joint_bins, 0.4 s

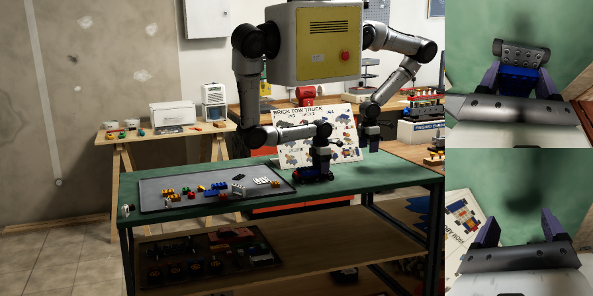R joints 18 82 -91 125 24 -46 -6, 140 -400 922, 0 0 -100, -98 19 0, 77. L joints 18 -3 -93 88 18 -91 -8, 146 -144 870, 0 0 -100, -98 19 0, 63. Torso joints 564. Camera -1247 892 1436, 89 -37 -26, -40 -92 -6

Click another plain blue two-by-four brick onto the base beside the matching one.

128 128 128 128 128 128 128 209 126 130 128 123 126 135 128 145 128
